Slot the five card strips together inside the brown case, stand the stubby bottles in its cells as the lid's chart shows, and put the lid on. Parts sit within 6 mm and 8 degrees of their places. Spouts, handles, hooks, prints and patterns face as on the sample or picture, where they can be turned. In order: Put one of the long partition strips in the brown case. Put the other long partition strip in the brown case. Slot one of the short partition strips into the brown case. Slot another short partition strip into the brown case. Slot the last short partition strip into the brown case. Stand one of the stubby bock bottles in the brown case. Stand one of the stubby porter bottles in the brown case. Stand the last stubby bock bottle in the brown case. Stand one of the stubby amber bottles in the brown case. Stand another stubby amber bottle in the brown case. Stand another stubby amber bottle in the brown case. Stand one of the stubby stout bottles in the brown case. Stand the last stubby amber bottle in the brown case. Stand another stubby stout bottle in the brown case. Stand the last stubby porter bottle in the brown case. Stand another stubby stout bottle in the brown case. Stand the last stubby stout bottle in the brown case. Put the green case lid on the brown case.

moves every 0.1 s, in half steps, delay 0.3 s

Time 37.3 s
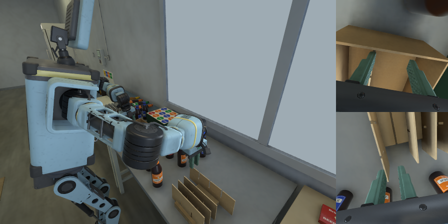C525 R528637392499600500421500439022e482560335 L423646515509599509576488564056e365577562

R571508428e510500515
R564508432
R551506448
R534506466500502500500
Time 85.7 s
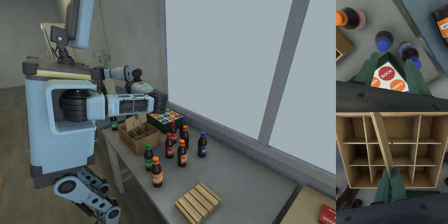C525 R441623493500600499421500561003e485569429 L431615570490599502522500598047e360558567

R500508500
R502518501
R502522501
R500520500500504500500
R500514500500510500500
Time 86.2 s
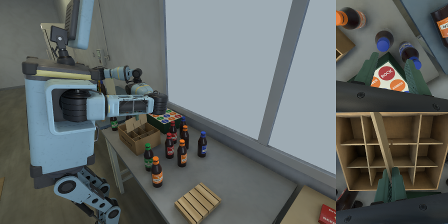C525 R441625493500600500421500562003e484570429 L431615571490599502522500598047e360558567

R500508500502516501500
R500506500502522501500
R500508500500522500500e499500502
R500506500500518500500
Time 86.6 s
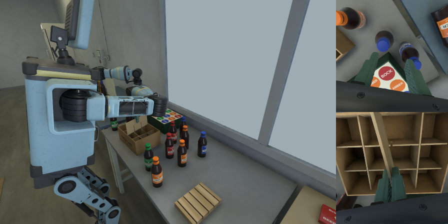C525 R441629493500600500423500564003e484573429 L431615571490599502522500598047e360558567

R500504500500510500500
R500500500500504500500
R500500500
hold
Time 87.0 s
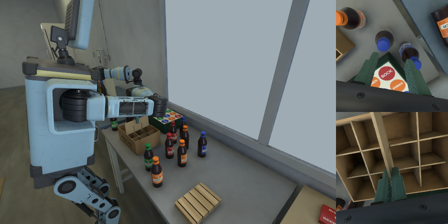C525 R441631493500600500434500575003e484573429 L431615571490599502522500598047e360558567

hold
R498506499
R498512499
R498516499
R500520500
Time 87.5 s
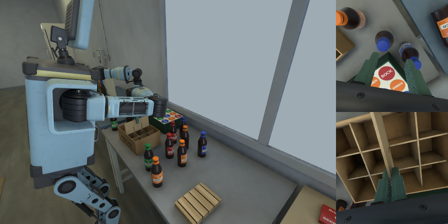C525 R441631493500600500435500576003e484573429 L431615571490599502522500598047e360558567

R500534500
R500546500
R500554500
R500558500
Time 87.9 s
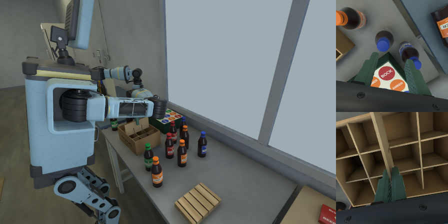C525 R441635493500600500435500576003e483575429 L431615571490599502522500598047e360558567

R500558500
R499556498
R500546500
R500534500
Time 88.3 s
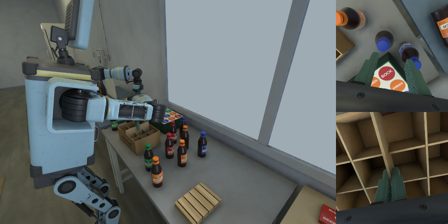C525 R441645493500600500435500576003e482581428 L431615570490599502522500598047e360558567

R500524500
R500520500e498502501
hold
hold
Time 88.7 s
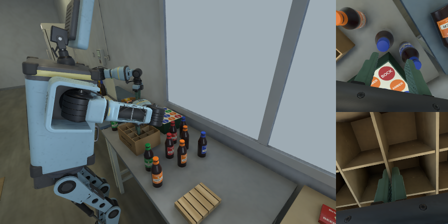C525 R441654493500600500435500576003e480585428 L431615571490599502522500598047e360558567

hold
hold
R500500500
hold
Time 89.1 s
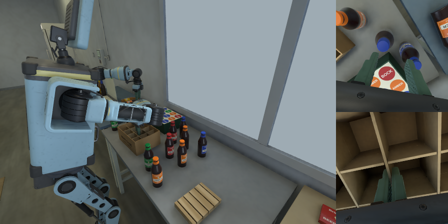C525 R441654493500600500435500576003e480585428 L431615570490599502522500598047e360558567

hold
hold
R500500500500500500519
hold
hold
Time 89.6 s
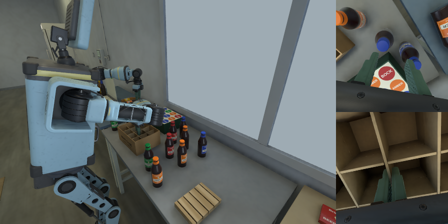C525 R441654493500600500435500576003e480585428 L431615571490599502522500598047e360558567

hold
hold
R500496500
R500486500
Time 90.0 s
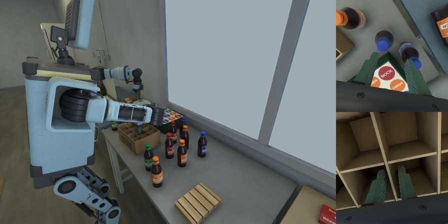C525 R441654493500600500435500576022e480585428 L431615571490599502522500598047e360558567

R501460498
R501434498
R504412499500502500500
R510402494498502501525e521448498
R529412479e529448479
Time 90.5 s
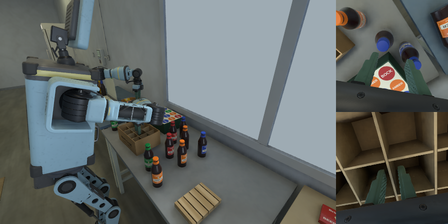C525 R441650493500600500435500576022e481583428 L431615571490599502522500598047e360558567

R550432460498502501500e537460454
R569460444497502503500e541476432
R579484437497502505500e538486419
R584494436497502503500
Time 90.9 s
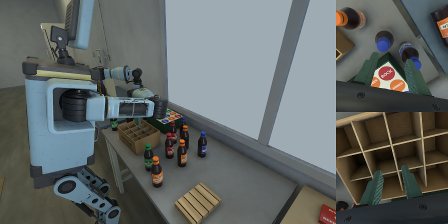C525 R444631491499600500436500577040e486573426 L431615571490599502522500598047e360558567

R584496436495502503500
R582498435495502503500
R582496435497502503500
R584496434497502503500
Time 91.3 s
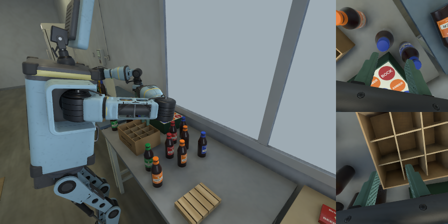C525 R460625478497600498437499578047e494569409 L431615571490599502522500598047e360558567

R584496434495502503500
R576496440495502503500e505484437
R568496446497502503500e502484447
R552498460
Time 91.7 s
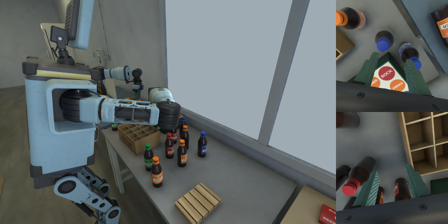C525 R478624465494600496438499579047e498568391 L431615571490599502522500598047e360558567

R534498474
R516500488
hold
R500500500
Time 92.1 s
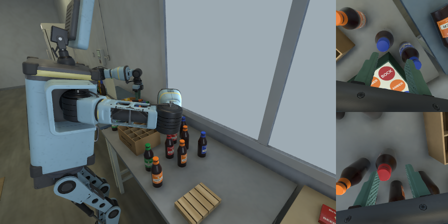C525 R493623453492599494439499579047e498565379 L431615571490599502522500598047e360558567

hold
hold
R502506499
R505514497
R505528497
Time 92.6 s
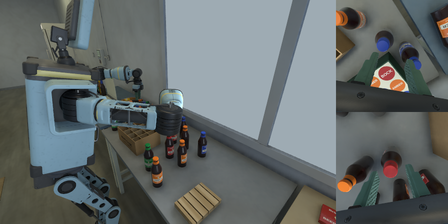C525 R495623451492599494439500579047e498565378 L431615571490599502522500598047e360558567

R505538497
R501536498
R500524500
R500512500
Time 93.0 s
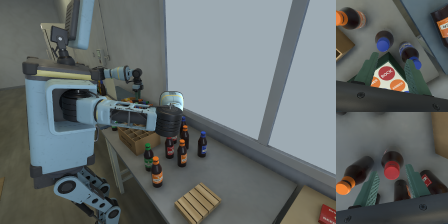C525 R496627451492599494439500579047e498566377 L431615571490599502522500598047e360558567

hold
hold
R500500500500500500460
R500500500498500499460
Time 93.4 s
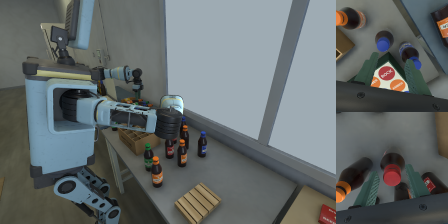C525 R496632451492599494439500579047e497569377 L431615571490599502522500598047e360558567

R500500500498500499460
R499500502500500500467
hold
R500490500
R500476500
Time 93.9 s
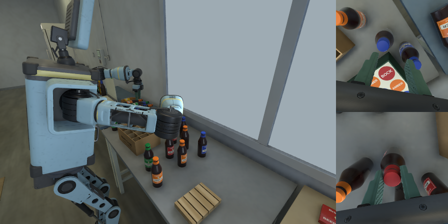C525 R496632451492599493439501579029e497569378 L431615571490599502522500598047e360558567

R497450503
R492424506
R479410515e505460512
R465408524e506458522
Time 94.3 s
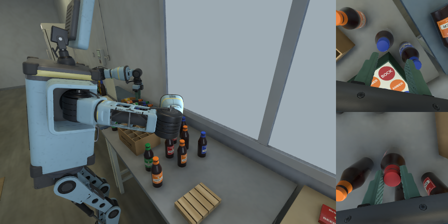C525 R496630451492599493439500579029e497568377 L431615571490599502522500598047e360558567

R447418535e505466536
R432434544e503474549
R422448549502502501500e500478560
R416464552e498486568
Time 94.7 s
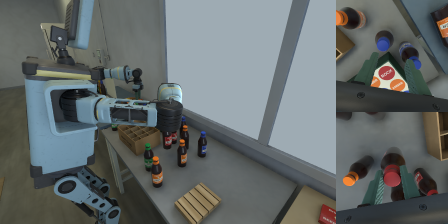C525 R492613454492599493439500579029e499560380 L431615571490599502522500598047e360558567

R413474555e494490575
R410482556e488490582
R410488556
R409494554
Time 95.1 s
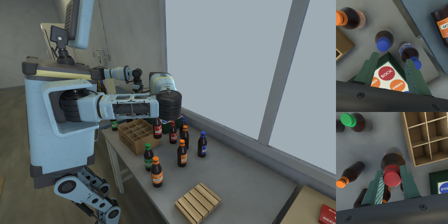C525 R475601463492599494440500580029e499556393 L431615571490599502522500598047e360558567

R411498555
R410498556
R410500556
R408500556e455494583
